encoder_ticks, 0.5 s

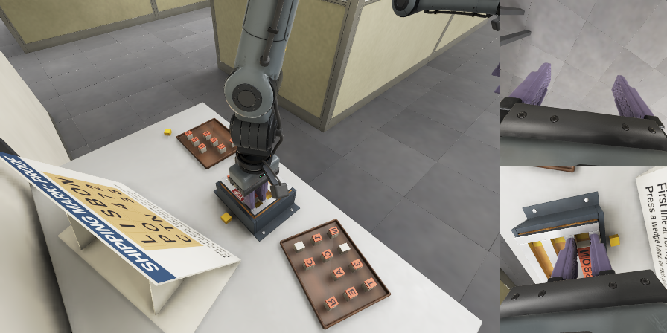R joints -46 114 -53 103 11 4 -54, 97 -631 88, 0 0 -100, -35 -94 0, 23. L joints 35 -16 -35 72 23 -111 15, 532 -58 217, 0 0 -100, 0 100 0, 94. Torso joints 581. Camera 257 -915 561, -34 57 -74, 87 50 -2
1526,3344,1444,3220,2176,2092,1428,23,2444,1866,1655,2867,2308,788,2224,94,581

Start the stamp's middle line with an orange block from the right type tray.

1556,3398,1363,3276,2232,2089,1431,34,2443,1867,1654,2869,2308,788,2224,94,581
